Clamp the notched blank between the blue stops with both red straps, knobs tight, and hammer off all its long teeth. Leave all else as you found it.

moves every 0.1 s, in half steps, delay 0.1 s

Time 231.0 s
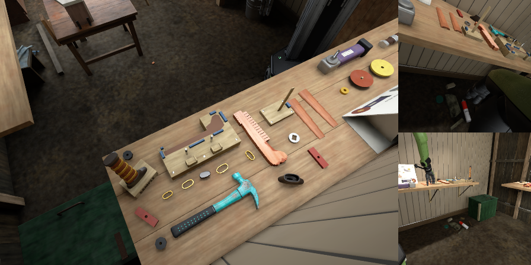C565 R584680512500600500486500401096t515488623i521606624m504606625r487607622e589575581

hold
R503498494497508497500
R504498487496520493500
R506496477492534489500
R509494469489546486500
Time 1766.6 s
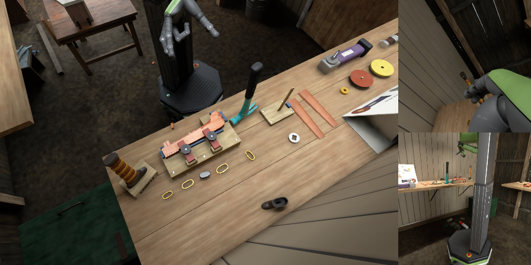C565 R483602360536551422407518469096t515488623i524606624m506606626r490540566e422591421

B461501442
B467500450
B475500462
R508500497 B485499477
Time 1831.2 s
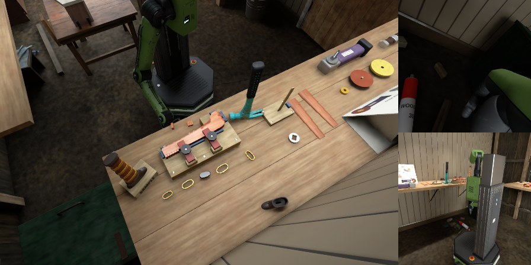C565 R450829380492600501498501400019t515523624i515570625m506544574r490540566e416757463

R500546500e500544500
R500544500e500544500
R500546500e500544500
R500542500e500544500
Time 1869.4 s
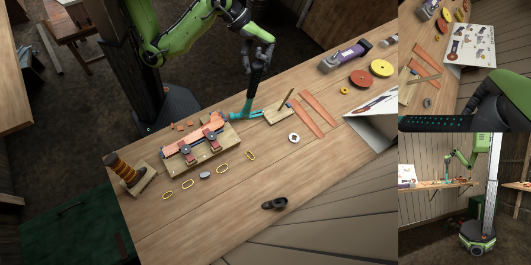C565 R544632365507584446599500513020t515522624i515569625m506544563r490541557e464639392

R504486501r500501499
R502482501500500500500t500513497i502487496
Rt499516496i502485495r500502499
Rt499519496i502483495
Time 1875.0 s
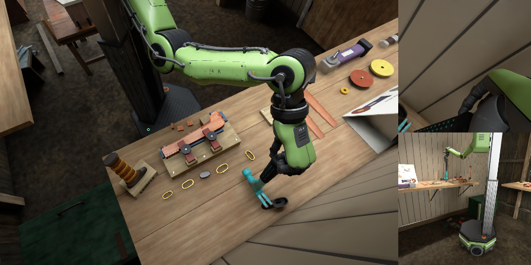C565 R546626288481598490549500413018t520523624i521567625m506545563r490544555e484602352

R501492506
hold
hold
hold
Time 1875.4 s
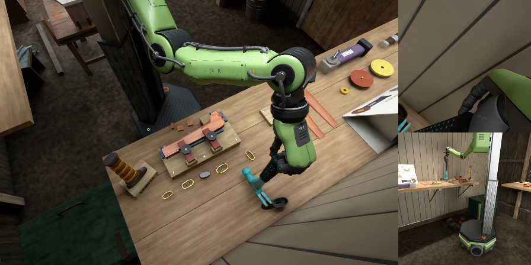C565 R546626289482598490549500413018t520523624i521567625m506545563r490544555e484602352

R497502500
R496510499
R494514498
R492514497499500502500
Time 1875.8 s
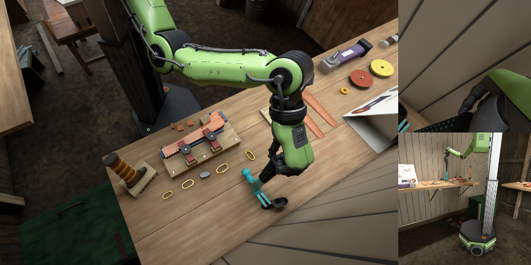C565 R546628288481598489548500413018t520523624i521567625m506545563r490544555e483602352

R486510492499500504500
R480504489498500506500
R474504487498500506500t503528491
R470504484497500508500
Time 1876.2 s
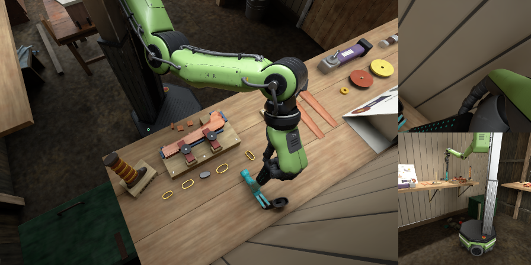C565 R541630286478597488548500413018t520523624i521567625m506545563r490544555e480603351

R466504481495500509500
R464508481495500509500t503524493i498476491
R461510479494500511500t502516496i496484494m500501499
R455512477494500511500t501513497i497487496
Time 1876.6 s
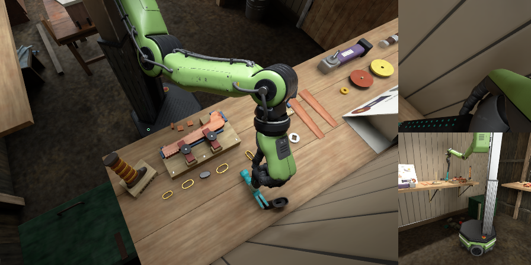C565 R534631282471595484549500413018t520523624i515567625m506545563r490544555e476604349

R453512473493500512500t501516496i501485496
R450514473493500512500t501519495i503482495
R450516473493500512500t501522494i504479493m500500501
R450518473493500512500t501524493i504476492
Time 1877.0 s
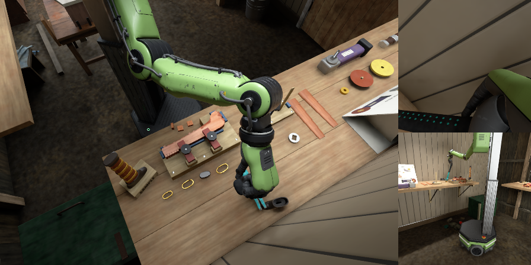C565 R524634276463591480549501413018t520523624i515567625m506546562r490544555e469605347

R450522473493500509500t500527491i504474490
R450524473493502509500
R450524476494502511500
R450526476494500511500
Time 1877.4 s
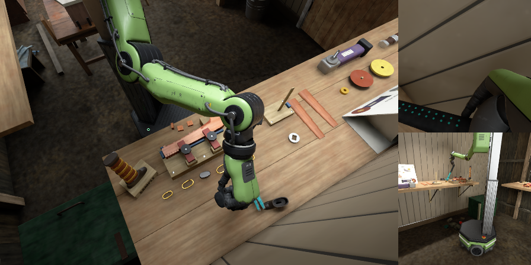C565 R515638271458588477548500412018t519524624i515567625m506546563r490544555e464605346

R453530476493500509500
R453532476494500508500
R455534477495502506500
R456536478497502508500t500527491
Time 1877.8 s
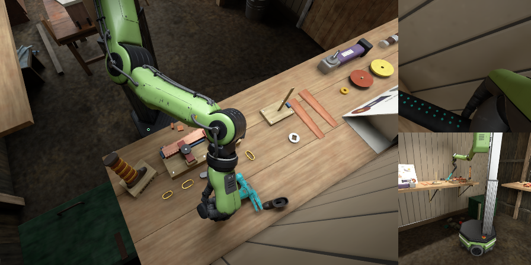C565 R503646265452584473548500413018t518524624i515567625m506546563r490544555e457606345

R461538479
R464540481498500503500
R465540483498500503500
R465542483t501529490i505472489
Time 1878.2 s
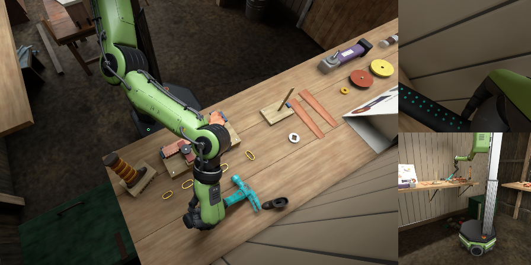C565 R496654260450582472548500413000t517540620i518550619m506546563r490544555e454607345

R467542484t500514495i502488496
R471540485t498490505i498512506m500498511r500497511
R482528491t498493505i498509506
Rt499496504i499506504m500499509
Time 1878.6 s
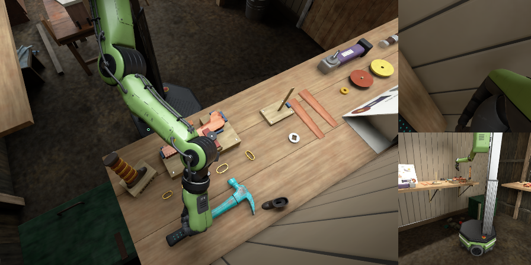C565 R490662257449582472548500413001t515535623i516558625m506543571r490540564e453608345

R500500500500500500500t499503501i500497501
Rt500506500i501493500
Rt500507500i501493500
R511498506501500498500t500492500i499508499
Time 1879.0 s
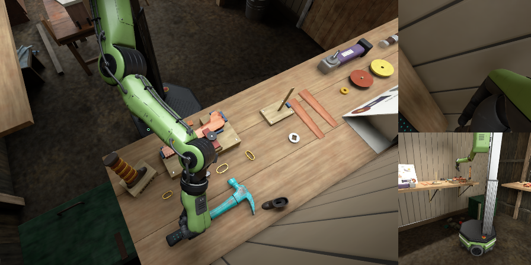C565 R490662257449582472549500413000t515538625i516555626m506543574r490541566e453608345

R530496514502500494500t500481500i498521500
R551494525505500491500t500474499i499527499
R566490532506500489500
R574486535507500488500
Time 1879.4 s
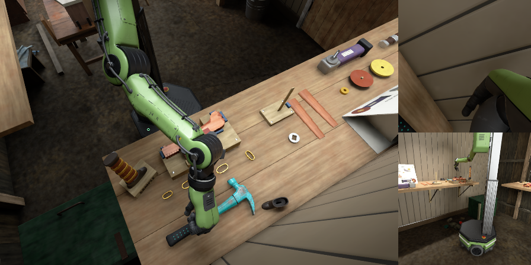C565 R499661261454585475548500413030t515516624i515579626m506543574r490541566e457609346

R578482536507498488500
R575480537507498488500
R573478537507498488500
R565476534507498488500
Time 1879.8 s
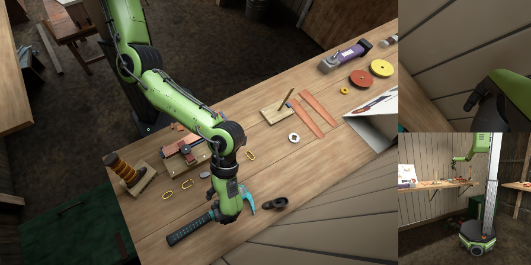C565 R515657269462590479550500413035t515512624i515581625m506543574r490541566e465609349

R556480529505498491500
R536486519503500492500
hold
R503498502
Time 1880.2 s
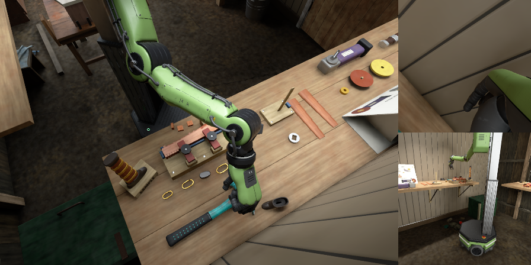C565 R523655273467593481550500413035t515512624i515581625m506543574r490541566e469609350

R500500500
hold
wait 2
R498502499
hold
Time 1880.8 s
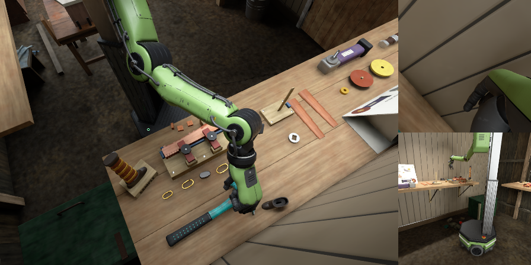C565 R523655273467593481550500413035t515512624i515581625m506543574r490541566e469609350

hold
hold
R500502500
R500512500e503512500
R502526501e503526500
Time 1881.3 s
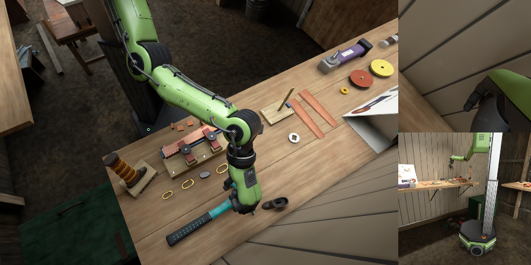C565 R523655273467593481550500413035t515512624i515581625m506543574r490541566e469610350

R502540501e502538501
R501550498e502542501
R500554500e502546501
R502550501e502546501
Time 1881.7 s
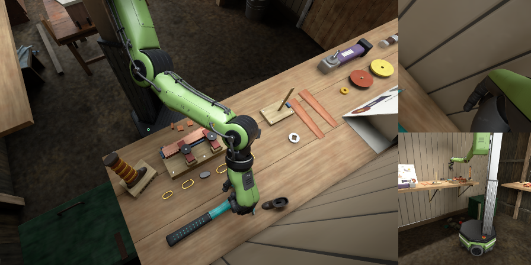C565 R523663273467593481550500413035t515512624i515581625m506543574r490541566e469616350

R502546501e500546500
R500546500e500546500
R500544500e500546500
R500544500e500546500
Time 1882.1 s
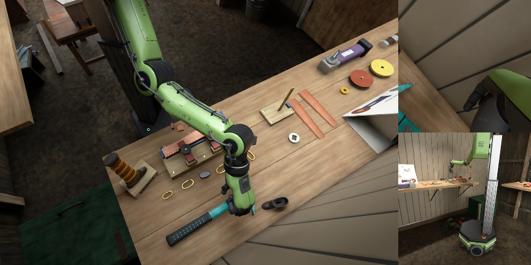C565 R523673273468593481550500413035t515512624i515581625m506543574r490541566e469626350

R500546500e500546500
R500546500e500546500
R502546501e500546500
R502540501e500544500
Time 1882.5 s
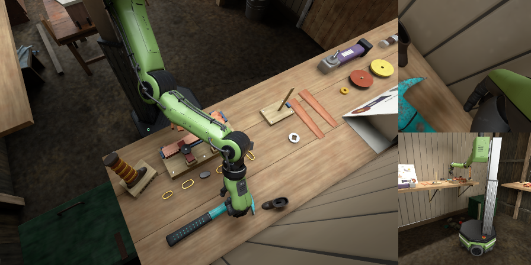C565 R523684273467593481550500413035t515512624i515581625m506543574r490541566e469639350

R502530501e501540498
R500516500
hold
hold
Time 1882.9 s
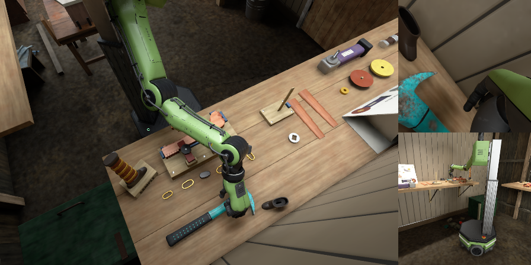C565 R523690273467593481550500413035t515512624i515581625m506543574r490541566e469644350

hold
hold
R500504500t500502500i500499500
R500516500t500504500i500497500
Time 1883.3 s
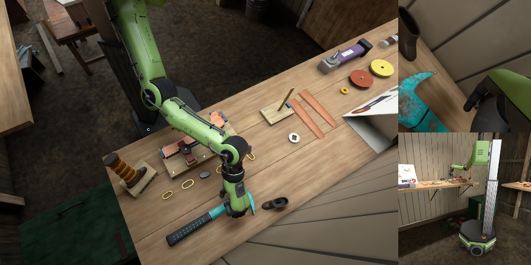C565 R523690273467593481550500413035t515512624i515581625m506543574r490541566e469644350

R500530500501500498500t501512499i501489499m500500498r500500498
R499540502502500497500t500503500i500497500m499500500r500499500
R500540503502500497500t501511499i501489499m500500498r500500498
R500540503502500497500t499496501i499503501m500500501r500500501
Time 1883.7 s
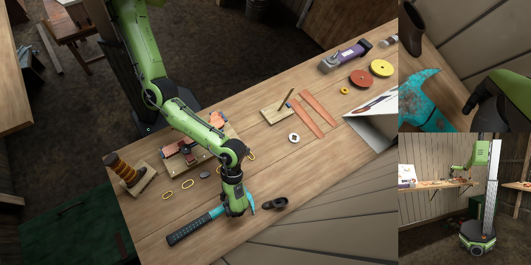C565 R523696273469593482550500413024t515520624i516574625m506543574r490540565e470645351

R500536503
R499522502500500497500
Rt500497500
R500500500
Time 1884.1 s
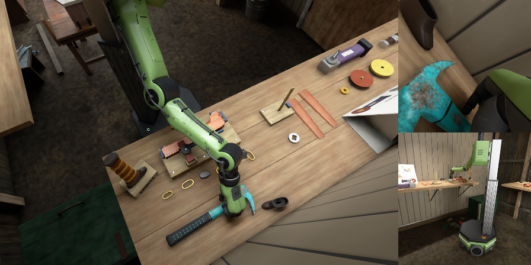C565 R523702274470594483550500413028t515517624i515576626m506543574r490540566e471645352

Rt500506500i500494500
Rt500506500
Rt500505500i500493500
Rt500505500i500493500
